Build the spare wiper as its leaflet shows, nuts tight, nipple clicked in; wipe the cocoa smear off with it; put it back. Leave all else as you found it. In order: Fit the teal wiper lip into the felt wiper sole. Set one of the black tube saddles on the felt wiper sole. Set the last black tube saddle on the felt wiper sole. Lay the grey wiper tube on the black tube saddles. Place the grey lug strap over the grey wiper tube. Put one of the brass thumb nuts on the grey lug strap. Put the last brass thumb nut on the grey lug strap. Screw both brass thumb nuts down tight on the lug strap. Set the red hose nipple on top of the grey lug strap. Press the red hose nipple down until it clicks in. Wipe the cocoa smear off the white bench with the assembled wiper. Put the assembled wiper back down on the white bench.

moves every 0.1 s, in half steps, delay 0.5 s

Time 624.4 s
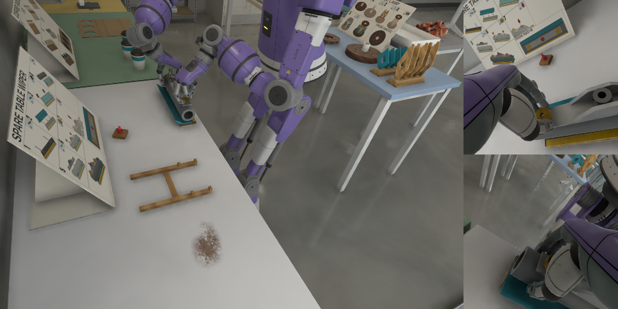C541 R459649518500600500592500540043t515519624i523576625m506576625r490542556e460573567 L479639476500600500578500563017t518469624i523437625m506437625r490458556e555609443

L500500500
Lt497464482
L500498500500506500500
L500498500500514500500
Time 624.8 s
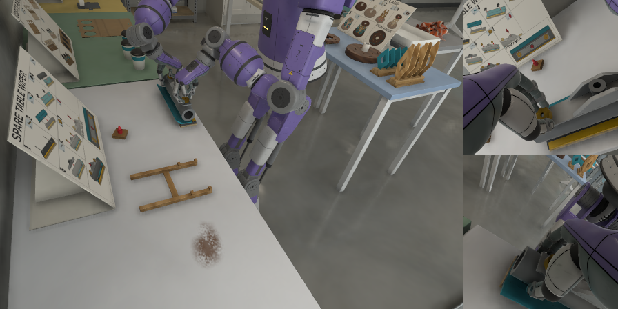C541 R459649518500600500592500540043t515519624i523576625m506576625r490542556e460573567 L479639476500600499584500554016t519468624i523437625m505437625r490456555e556608441

L500498500500520500500
L500498502500522500500
L502498502500518500500t495464482
hold
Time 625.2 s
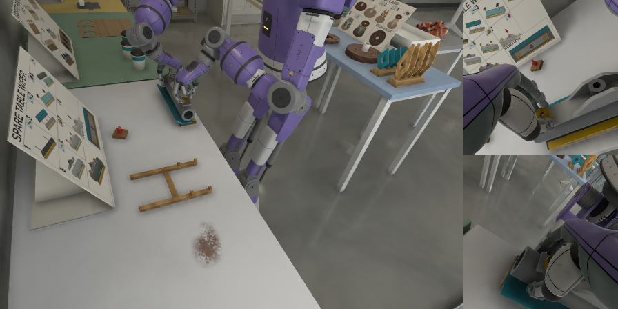C541 R459649518500600500592500540043t515519624i523576625m506576625r490542556e460573567 L479639476500600500585500553016t519468624i523437625m506437625r490456555e556608440

hold
L500500500500502500500
L500500500500512500500e497492480
L500498500500522500500
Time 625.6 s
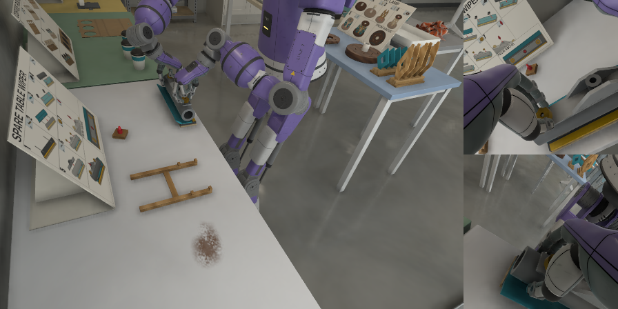C541 R459649518500600500592500540043t515519624i523576625m506576625r490542556e460573567 L479639476500600500591500542016t519468624i523437625m506437625r490456555e557607436

L500498500500528500500t494464482
L502498502502526500500
L502498502502518500500
hold
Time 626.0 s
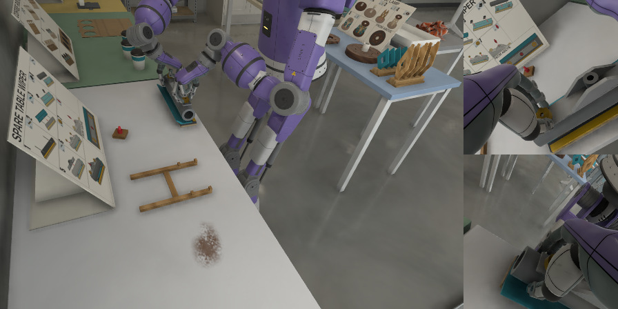C541 R459649518500600500592500540043t515519624i523576625m506576625r490542556e460573567 L479639476500600500593500537016t519468624i523437625m506437625r490456555e557606434

hold
L500498500500512500500t493465482
L502498500500524498500
L502500500500528498500
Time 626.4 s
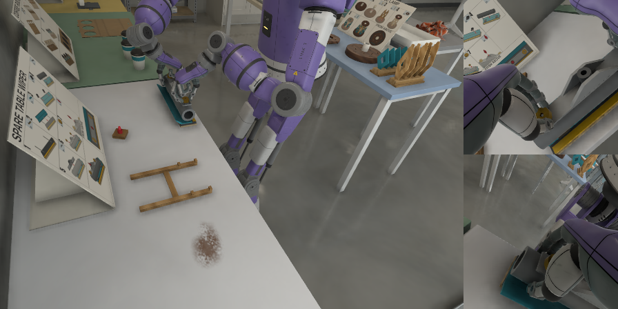C541 R459649518500600500592500540043t515519624i523576625m506576625r490542556e460573567 L479639476500600500598500522016t518468624i523437625m506437625r490456555e557604429

L502498500500526500500
L502498500500518500500
hold
Lt492465482
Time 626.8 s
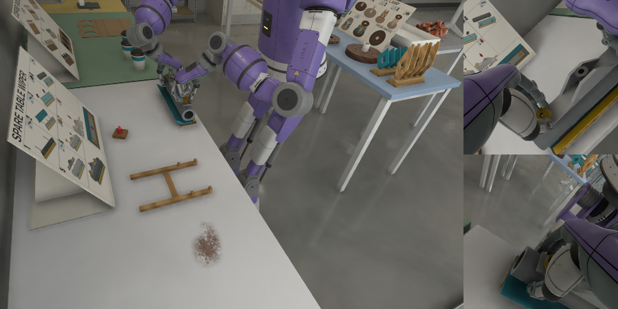C541 R459649518500600500592500540043t515519624i523576625m506576625r490542556e460573567 L479639476500600500599500515016t518468624i523437625m506437625r490456555e557603426

hold
Rt503532491i499483496m500484496r500501499 L500498500500498500500t497473489i498515494m500514494
R500500500500498500500t501511498i500494499m500494499r500500499 L500500500500474500500t497490497i500505498m500505498
Rt500499500i500501500m500501500r500499500 L500500500500452500500t500501500i500499500m500499500e499524549
